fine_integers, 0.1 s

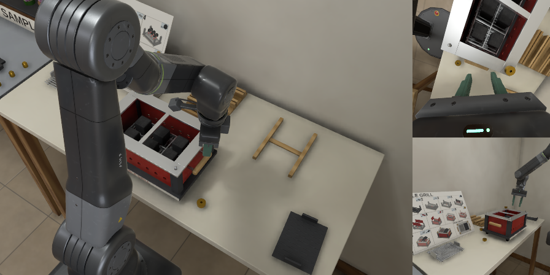R 442 -15 175, 7 11 -99, 87 48 11, 44. Base. Camera -95 -343 984, 53 33 -78, 55 -84 2
44150,-1471,17526,15878,26999,1984,4357,0,0,0

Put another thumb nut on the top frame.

42425,-2473,16945,9624,29445,2390,4357,1,13,-1
